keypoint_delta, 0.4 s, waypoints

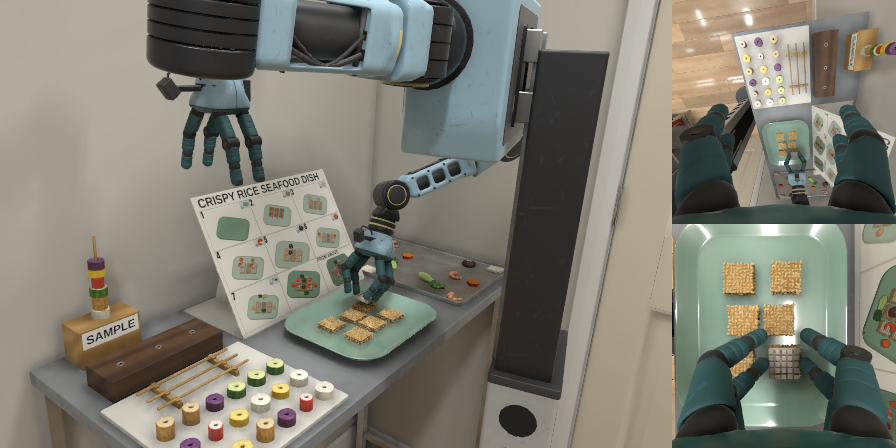R 77 503 1113, -26 91 -34, -79 0 61, 33, tips 19 -25 131, 19 25 131, -19 25 131, -19 -25 131. L -161 170 797, 0 100 0, -70 0 71, 112, tips 19 66 131, 19 -66 131, -19 -66 131, -19 66 131. Base. Camera 560, 1 30 95, 100 -4 0

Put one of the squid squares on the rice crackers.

R500514500507501494489499509t500494500i500506500m500503500r500498499 L500500500 B500500500
